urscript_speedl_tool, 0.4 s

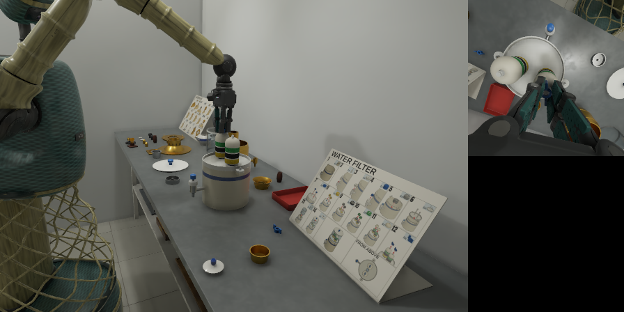R -34 261 1169, 0 100 0, -56 0 83, 15. Base. Camera 557, 1 31 95, 100 -4 0

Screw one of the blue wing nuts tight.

speedl(in_tool([0.000, 0.000, 0.000, 0.01, -0.01, 0.01]), a=5)
rq_move(142)
set_base([0.000, 0.000, 0.000])
